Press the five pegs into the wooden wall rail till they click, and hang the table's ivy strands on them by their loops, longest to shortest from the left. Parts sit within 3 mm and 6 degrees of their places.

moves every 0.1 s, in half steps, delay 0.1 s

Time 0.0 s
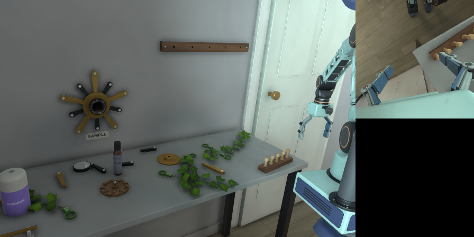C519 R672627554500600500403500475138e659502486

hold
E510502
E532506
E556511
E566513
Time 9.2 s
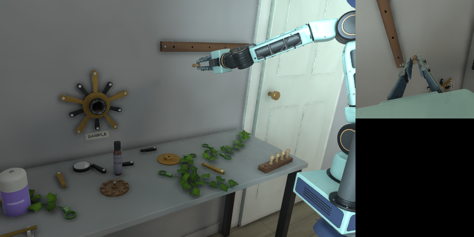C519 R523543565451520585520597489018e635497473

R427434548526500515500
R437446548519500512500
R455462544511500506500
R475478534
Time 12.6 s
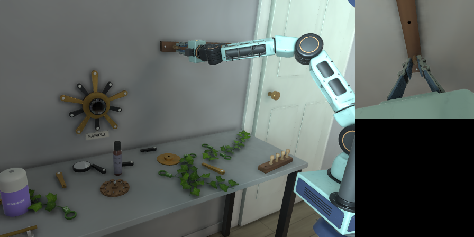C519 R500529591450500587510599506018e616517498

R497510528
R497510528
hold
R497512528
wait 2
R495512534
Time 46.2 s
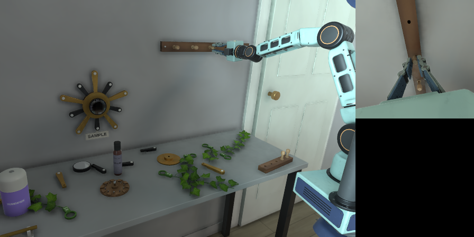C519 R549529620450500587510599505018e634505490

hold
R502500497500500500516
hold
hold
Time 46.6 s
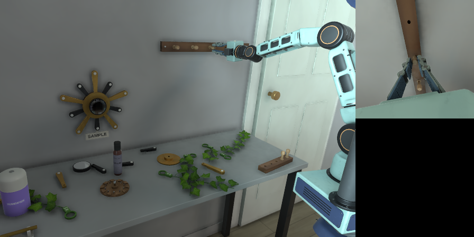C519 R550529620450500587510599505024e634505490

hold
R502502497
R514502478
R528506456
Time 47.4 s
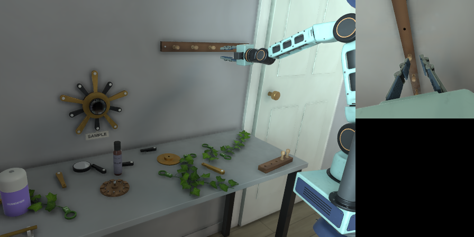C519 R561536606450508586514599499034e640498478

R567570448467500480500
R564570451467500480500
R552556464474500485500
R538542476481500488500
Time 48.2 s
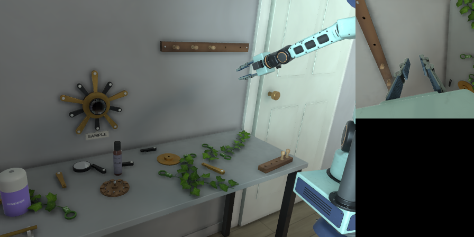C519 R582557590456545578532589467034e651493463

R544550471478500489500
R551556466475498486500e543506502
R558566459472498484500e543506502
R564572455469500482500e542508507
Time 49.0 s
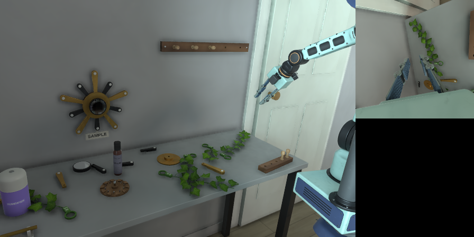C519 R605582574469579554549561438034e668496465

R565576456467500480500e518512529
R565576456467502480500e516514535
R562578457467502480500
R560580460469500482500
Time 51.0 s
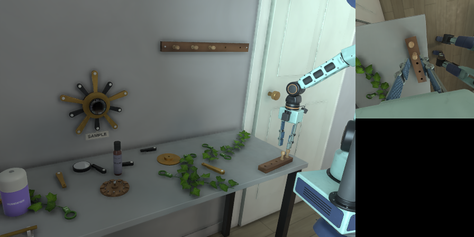C519 R637635552500600500560500420034e678511494

R502542501
R500536500
R500522500
hold
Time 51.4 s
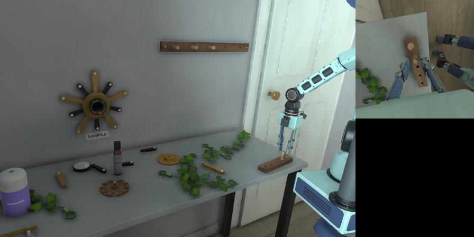C519 R637642552500600500560500420034e678515499

hold
R501498498500500500466
hold
R500500500
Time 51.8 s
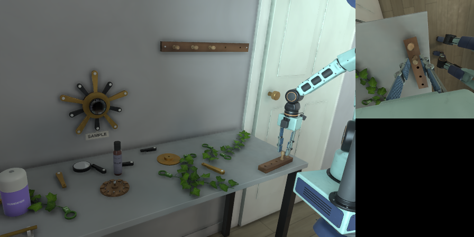C519 R637643552500600500560500420034e678515499

hold
hold
hold
hold
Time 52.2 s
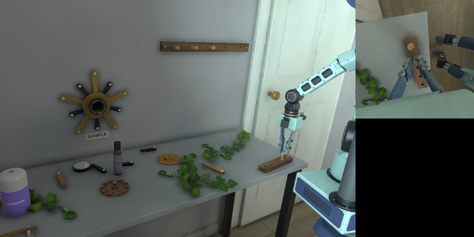C519 R637643552500600500560500420018e678515499

hold
R500482500
R500460500e505484476
R495434504504500501500e504474461
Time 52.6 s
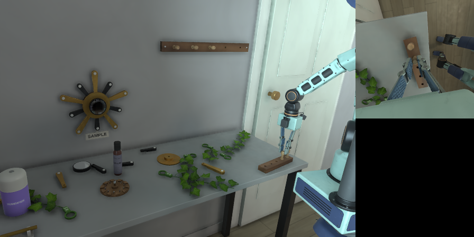C519 R637642552500600500560500420018e678514498

R490414510509500504500e501464446
R483406520517500510500e496458432
R476404529524500515500
R469408534528500519500
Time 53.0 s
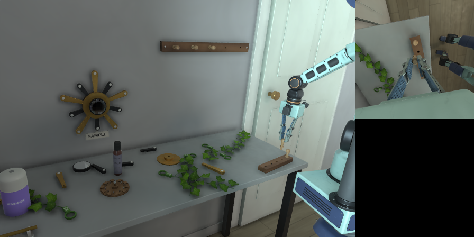C519 R635627554497600506560506420018e678506486

R464412541531500518500
R461414546533500520500
R457416550533500520500
R456418552533500520500
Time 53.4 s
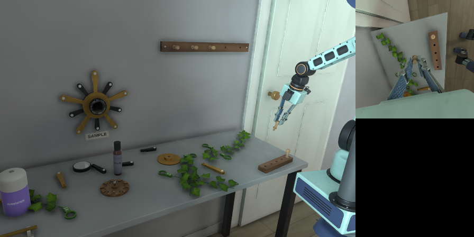C519 R629607562485595527557531424018e676499472

R455420554533498520500
R454422555533498520500
R452422557533500520500
R450424557533500520500
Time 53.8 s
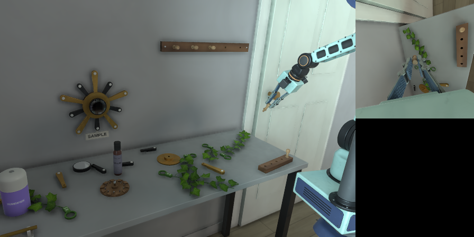C519 R618586575470580552550559437018e675498465

R451424556533500520500
R452424557533500520500
R452424557534500518500
R450424557534500518500
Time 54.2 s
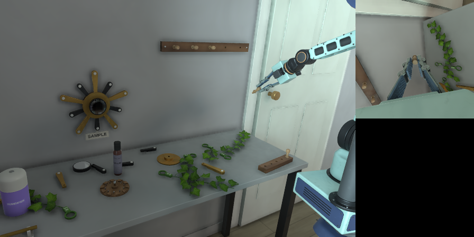C519 R608571586461563567541577451018e673497466

R450424557533500520500
R452424557533500520500
R454424558533500520500
R451426558534500518500
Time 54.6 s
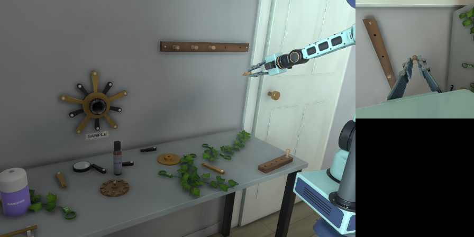C519 R596552600453535581527593475018e667497470

R452428561534500518500
R452430564530500517500
R454436565524500515500e488528569
R461454556516500509500e490528560
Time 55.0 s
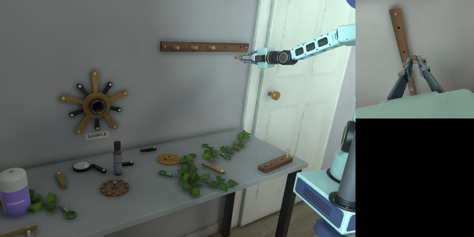C519 R585536614450509586514599498018e661500481

R472472544508502503500e488522543
R485488524e492512524
R497498508500500500500e497504508
R500500500
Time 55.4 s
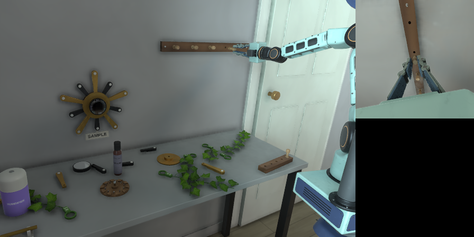C519 R579529623450501587511599505018e659504491

hold
hold
hold
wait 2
R496500515
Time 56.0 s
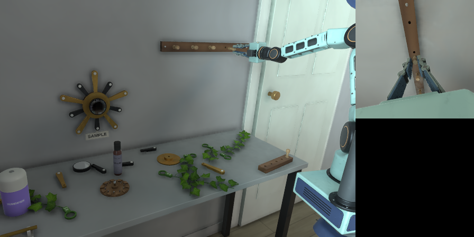C519 R579529623450500587510599506018e659504491

R493498530
R491498536
R490500530
R490498523
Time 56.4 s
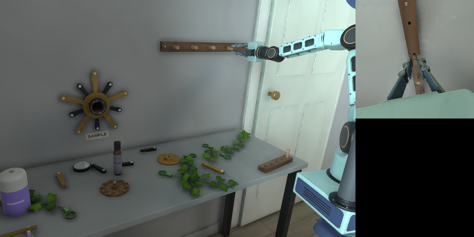C519 R578529629450501587511599505018e658507495

R492500517
R492500514
R491500516
hold
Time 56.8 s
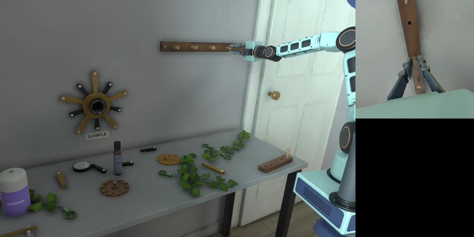C519 R576529632450501587511599505018e656509498

hold
hold
R493502512
R491506516
R488506519
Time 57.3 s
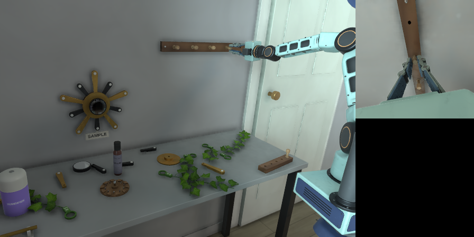C519 R575529633450501587511599505018e655510500

R486506522
R486506522
hold
R490508517
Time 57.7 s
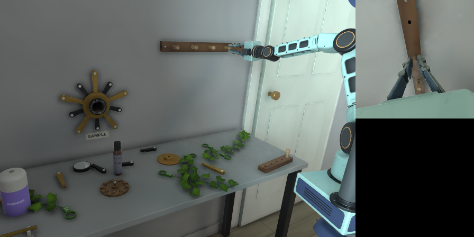C519 R575529634450500587511599506018e655511501

hold
R494504511
R498500503
R500500500
R501500498
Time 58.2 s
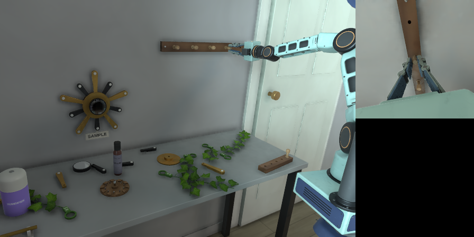C519 R575529634450500587511599506018e655510500

R502500497
hold
hold
R502500497499500502516
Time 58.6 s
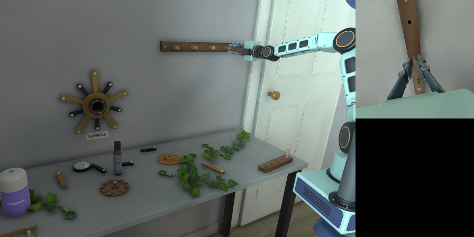C519 R575529634450500587511599506018e655510500

hold
hold
hold
R506502489
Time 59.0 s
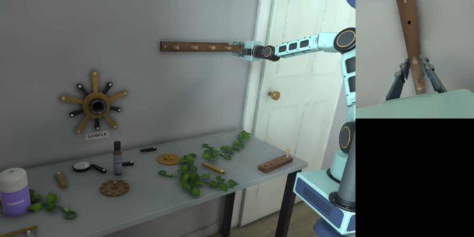C519 R575529634450500587510599505034e655510499

R518504469
R534512448497500498500
R549534434490500493500e533466440
R555552434481500488500e534468435
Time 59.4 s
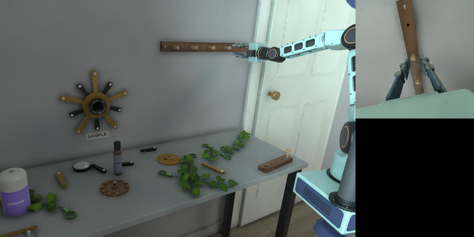C519 R580531625450503587511599503034e658506493

R556564435474500485500e529470434
R556568439469500482500e529478442
R555570444467500480500
R556574445466500482500
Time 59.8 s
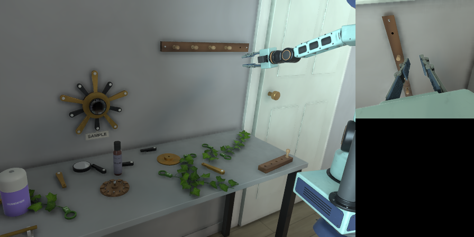C519 R593544611452525584522596484034e665500480

R556576445466500482500
R555576446467500480500
R555578446467500480500
R554576448466500482500
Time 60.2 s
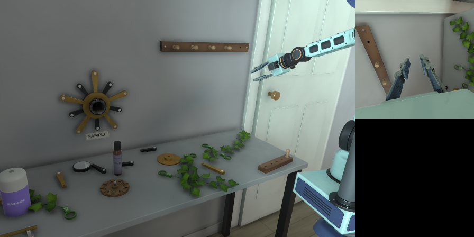C519 R605561599458550575535586462034e672498472

R556576449466500482500
R555578446466500482500e509500494
R555576446467500480500
R555574446467500480500
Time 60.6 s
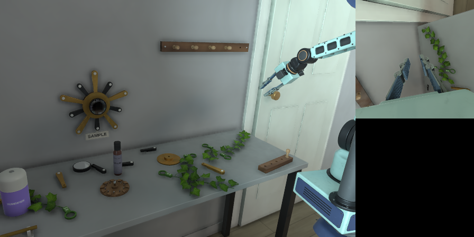C519 R617577587466572560545569443034e676499470

R554574448467500480500
R554576448467500480500
R553576450467500480500
R552578451466500482500
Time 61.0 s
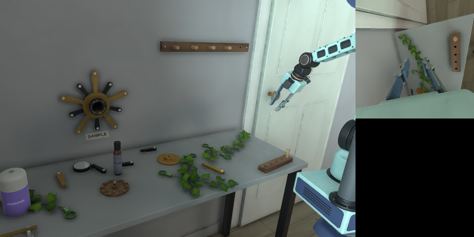C519 R629594576477589541554546429034e676499471

R550580453468500483500
R546580455469500482500
R545582456469500482500
R542588461470500483500
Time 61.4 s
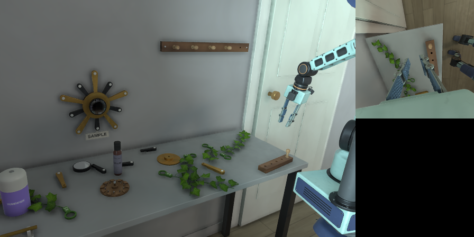C519 R639612565490598517558520421034e678503479

R535590466475502484500
R522582477481500488500
R511566488
R506544495497500498500
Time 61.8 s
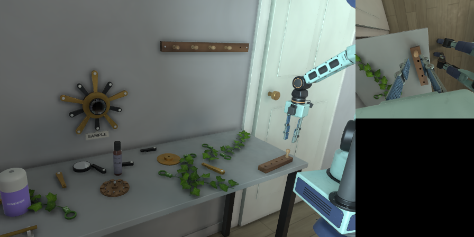C519 R645629559499600501560502420034e680510492

R501518498
hold
hold
hold
hold
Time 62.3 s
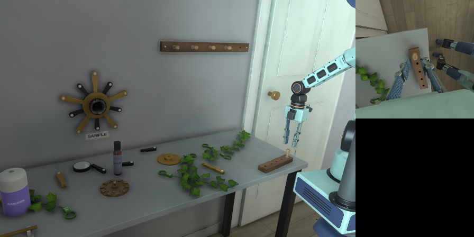C519 R646635559500600500560500420034e680513495

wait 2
R500518500
R500536500
R500542500
R500534500
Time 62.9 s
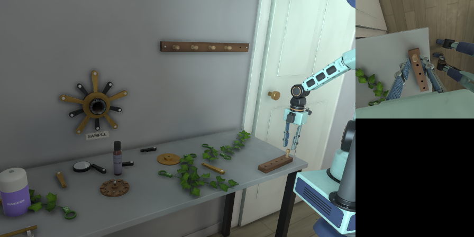C519 R646640559500600500560500420034e680515498

R500520500
R500506500
hold
R500500500500500500466
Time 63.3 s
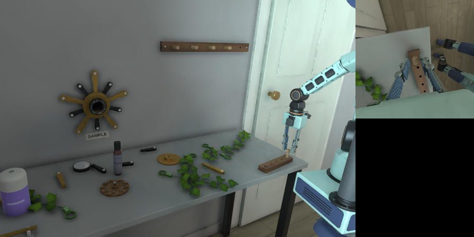C519 R646643559500600500560500420034e680517500

hold
hold
hold
hold
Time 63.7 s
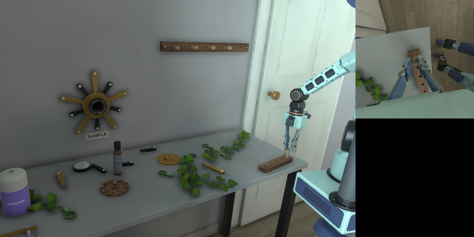C519 R646643559500600500559500420019e680517500

hold
hold
hold
R500482500
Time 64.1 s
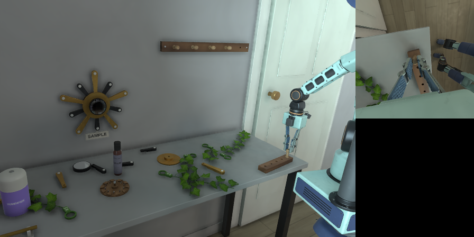C519 R646643559500600500559500420018e680517500

R500458500
R498432503504500501500e503472462
R494416511509500504500e503466450
R489408522517500510500
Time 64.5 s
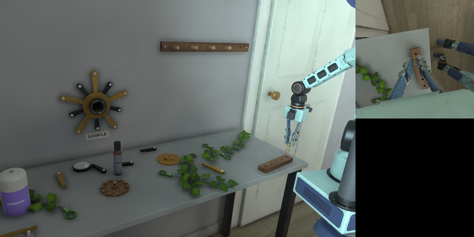C519 R646632559499600502560502420018e680513495

R480404533525500516500
R478408539528500519500
R475412546531500518500
R472414551533500520500
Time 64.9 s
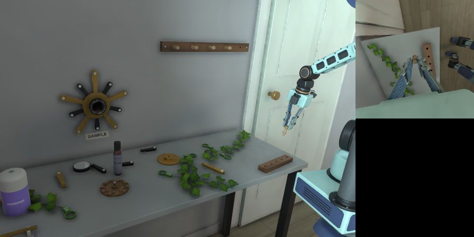C519 R642612567488597522558525422018e680504481

R469416554533500520500
R470418557533500520500
R470420560531498518500
R469420562533498520500
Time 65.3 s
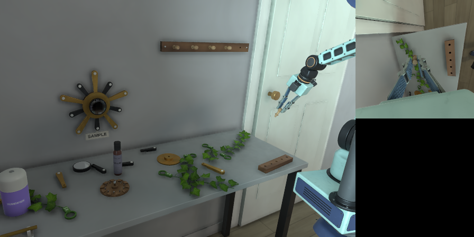C519 R635593579475586544552551431018e680501471

R466424562533500520500
R466424562533500520500
R466424562533500520500
R466424565533500520500
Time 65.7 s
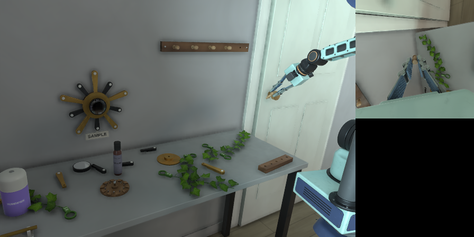C519 R628576593464569563544572447018e684502470

R466424565534500518500
R465424564534500518500
R465422564533500520500
R465424564533500520500
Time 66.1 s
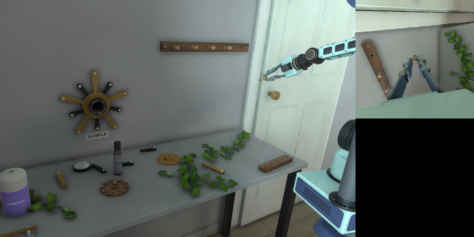C519 R621558607456545577532589467018e687505474

R465426564534500518500
R464428565534500518500
R462428567533500520500
R463430570530500517500
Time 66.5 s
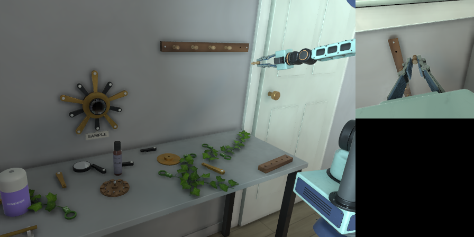C519 R614544620452522585521597487018e687509484

R463434570526500515500
R466450559517500510500
R474472545
R486486522502500501500
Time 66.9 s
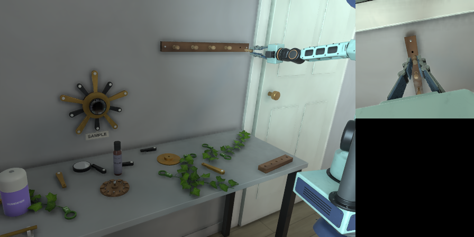C519 R605530636450501587510599505018e684516498

R495496506
hold
hold
hold
hold
